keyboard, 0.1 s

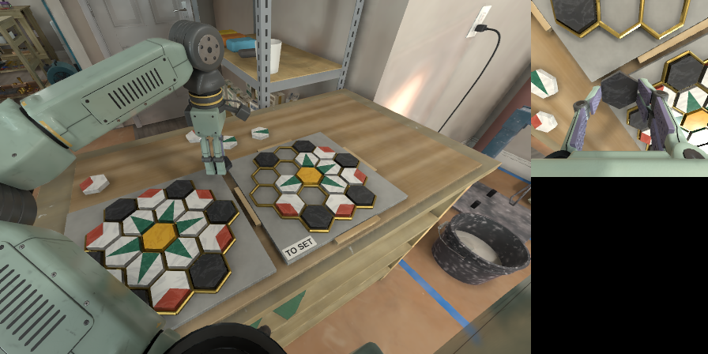R -118 333 416, -1 100 1, -1 1 -100, 57. Base. Head -26 43. Camera 418, 0 69 73, 100 0 0

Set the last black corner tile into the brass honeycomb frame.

> d20 f1 s11 x8
